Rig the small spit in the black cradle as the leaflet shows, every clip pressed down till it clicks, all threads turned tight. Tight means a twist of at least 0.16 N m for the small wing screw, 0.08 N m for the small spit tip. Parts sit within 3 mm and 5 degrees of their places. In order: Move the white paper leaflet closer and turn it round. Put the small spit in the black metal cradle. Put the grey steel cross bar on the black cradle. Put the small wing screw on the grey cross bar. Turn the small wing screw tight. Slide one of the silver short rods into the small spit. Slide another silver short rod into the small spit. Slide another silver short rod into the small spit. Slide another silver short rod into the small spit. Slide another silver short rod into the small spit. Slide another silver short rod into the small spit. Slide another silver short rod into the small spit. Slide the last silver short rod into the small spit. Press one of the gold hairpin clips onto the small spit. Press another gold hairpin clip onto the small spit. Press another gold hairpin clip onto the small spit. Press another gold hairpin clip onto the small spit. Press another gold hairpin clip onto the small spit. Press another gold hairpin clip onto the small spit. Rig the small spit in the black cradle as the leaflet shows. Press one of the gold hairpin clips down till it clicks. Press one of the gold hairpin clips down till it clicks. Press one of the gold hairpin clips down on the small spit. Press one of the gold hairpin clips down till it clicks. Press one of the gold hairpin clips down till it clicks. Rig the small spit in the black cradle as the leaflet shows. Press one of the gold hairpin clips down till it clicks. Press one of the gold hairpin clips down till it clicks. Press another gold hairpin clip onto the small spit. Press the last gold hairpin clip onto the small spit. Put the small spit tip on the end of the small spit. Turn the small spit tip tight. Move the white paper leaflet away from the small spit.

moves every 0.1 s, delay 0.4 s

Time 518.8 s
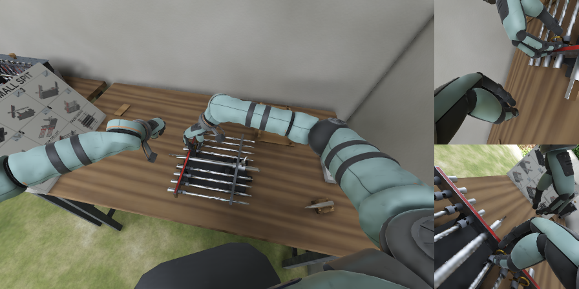C552 R482627347503600498400503506013t513526605i518552605m503552605e570578316 L450617352476591534451519415003t513468605i518453605m503453605e393570269

Ri500503501
hold
Ri500503501
Rm500502502
R499498499501503501500
R499497499501506502500i500504501
R500497499501507502500
R500496499501507502500
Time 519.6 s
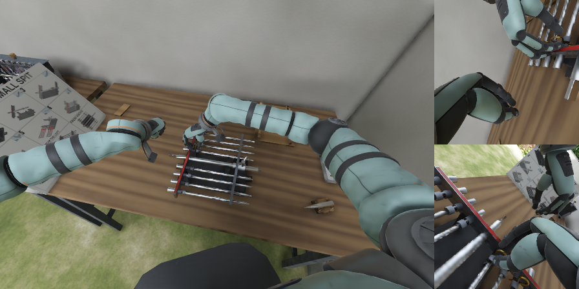C552 R482627347503600498400503506015t513525605i518553605m503554605e570578316 L450617352476591534451519415003t513468605i518453605m503453605e393570269

R501497499501504501500i500498500m500500499
Ri500497499m500498499
hold
Rt500505500i500495500m500496500
Rt500507500i500495500m500494500
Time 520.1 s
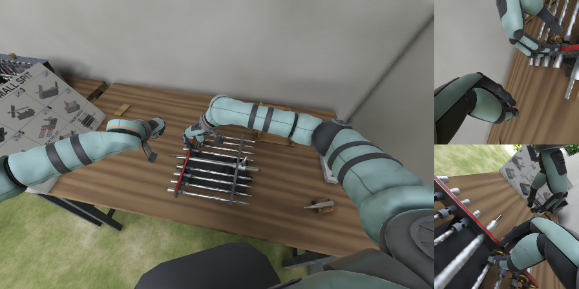C552 R482627347500600500401500516018t513525605i518556606m503556606e572578315 L450617352476591534451519415003t513468605i518453605m503453605e393570269

Ri500495500
Rt500507500i500494500m500494500
Rt500507500i500495500m500494500
Ri500494500m500494500
Rt500505498i500496499m500499499
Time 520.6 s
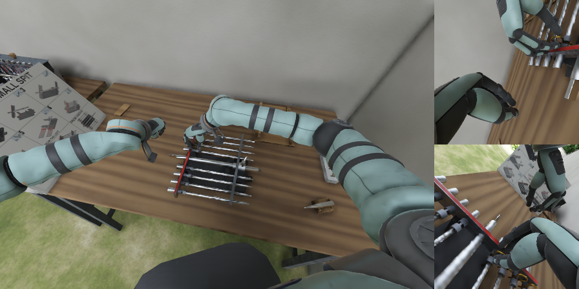C552 R482626347500600500401500517010t513528605i518551606m504552606e572578315 L450617352476591534451519415003t513468605i518453605m503453605e393570269

Rt501513494i499492496m500497497
R500499499t502521490i499488494m500495496
Rt503522490i499488494
Ri499487494m501493497
R500497499
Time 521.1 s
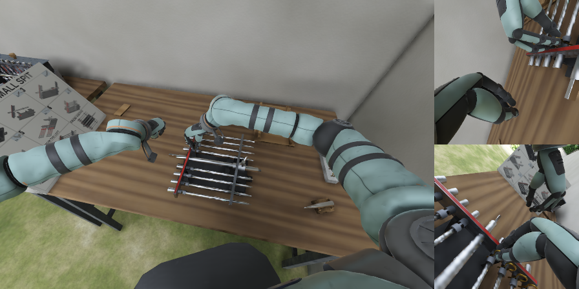C552 R482626347500600500401500517000t513533606i518546606m503545606e572578315 L450617352476591534451519415003t513468605i518453605m503453605e393570269

R500496499
R500496499
R501496499
hold
R500498499
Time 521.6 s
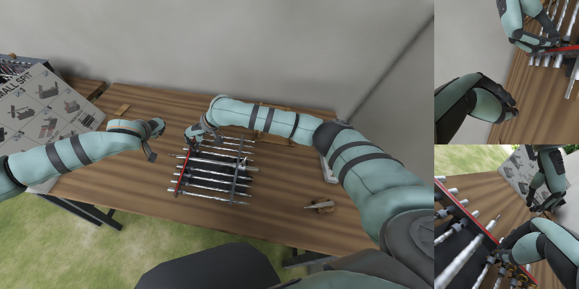C552 R482626347500600500401500517000t513535604i517545605m504546605e572578315 L450617352476591534451519415003t513468605i518453605m503453605e393570269

hold
hold
R501499498501500501500
R501501498501500502500
R501503499501500502500
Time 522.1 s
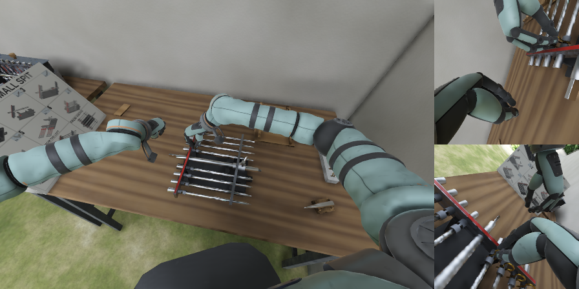C552 R482625347500600500401500517000t513535605i517545605m504546605e573577315 L450617352476591534451519415003t513468605i518453605m503453605e393570269

R501504499502500502500
R501504498
R501505498
R500507499
R500509500
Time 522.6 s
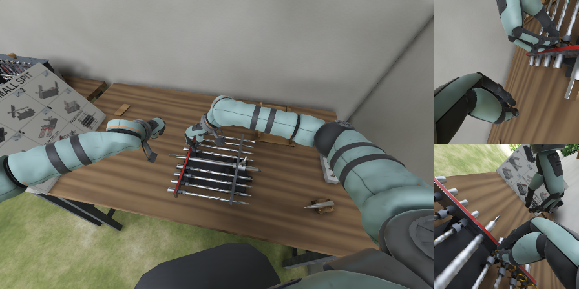C552 R483626347498600501401497517000t513535605i517545605m504546605e574579315 L450617352476591534451519415003t513468605i518453605m503453605e393570269

R501510500
R501506500
hold
hold
R501504499
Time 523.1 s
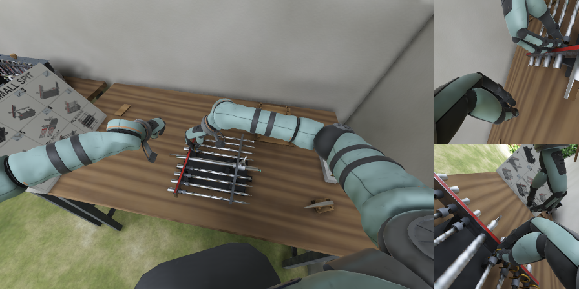C551 R482629347496600503401496516000t513536604i517545605m504546605e574580314 L450617352476591534451519415003t513468605i518453605m503453605e393571270

R501503499
R501500500
R501497499
R501496499
R501496499
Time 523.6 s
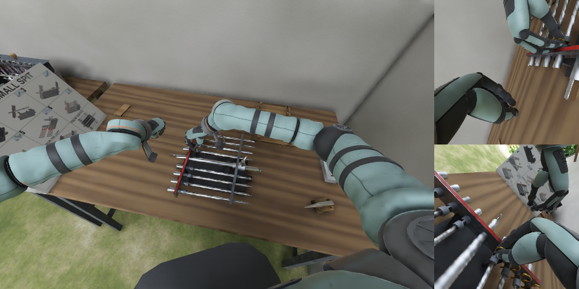C551 R482629347496600503401495517000t513536604i517545605m504545605e574581314 L450617352476591534451519415003t513468605i518453605m503453605e393571270

hold
R500497498
hold
Rt501520491m500493496
hold
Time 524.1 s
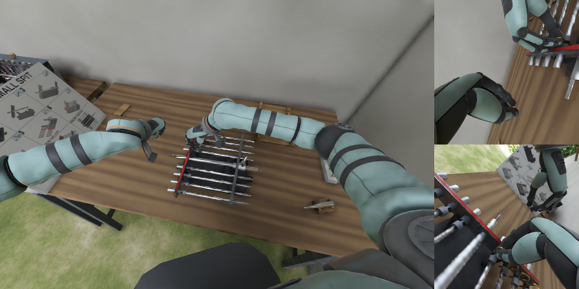C552 R483628347496600502401496517000t513536604i517545605m504546605e574580314 L450617352476591534451519415003t513468605i518453605m503453605e393570269

R500498499t501516494i500489496m500494497
R500496499t501513495i500491497m500495498
R500494499t500511496i500492497
R500494499t500510496i499493497m500496498
R500496499t500509496
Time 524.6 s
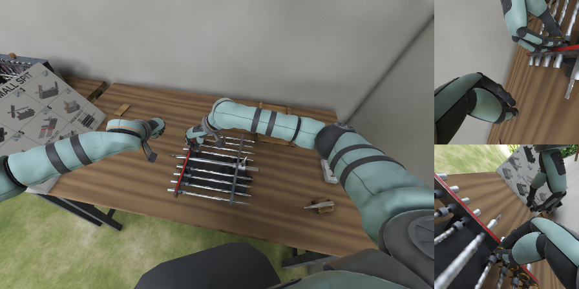C552 R483628346496600502401496517000t513536604i517545605m504546605e574580314 L450617352476591534451519415003t513468605i518453605m503453605e393570269

Rt500509497i500494498
R501498499t500508497
Ri500495498m500497498
hold
R500499499
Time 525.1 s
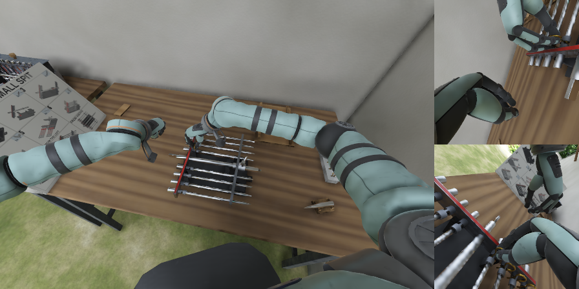C552 R483626347496600502401496517000t513535605i517546605m504546606e574579314 L450617352476591534451519415003t513468605i518453605m503453605e393570269

R500501499
R500502499
R500502499
R500501499t500505499i500497499m500498499
R500500499t500501500i500499500m500499500
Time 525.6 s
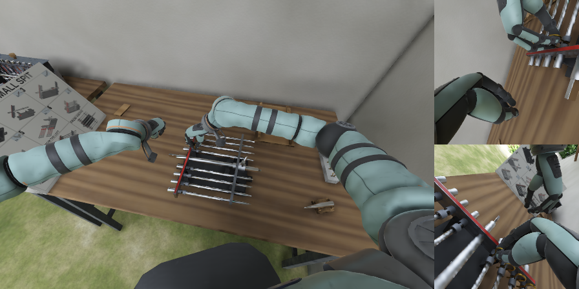C552 R483626347496600502401496517000t513535605i518546605m504546605e574579314 L450617352476591534451519415003t513468605i518453605m503453605e393570269

Rt500499500i500501500m500501500
Rt500499500i500502500m500502500
Rt500498500i500503500m500503500
Rt500497500i500503500m500503500
Rt500492500i500506500m500506500
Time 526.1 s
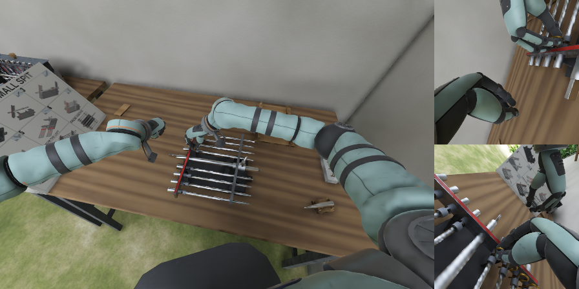C552 R483627347497600503401496517000t513534605i518546606m504546605e574580314 L450617352476591534451519415003t513468605i518453605m503453605e393570269

hold
hold
hold
Ri499502500
hold
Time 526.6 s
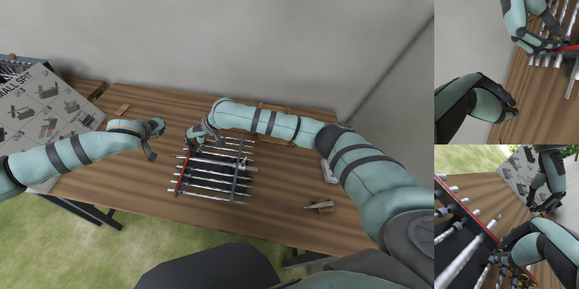C552 R483627347496600503401496517007t513530605i518550606m504550605e574580314 L450617352476591534451519415003t513468605i518453605m503453605e393570269

hold
hold
hold
hold
hold
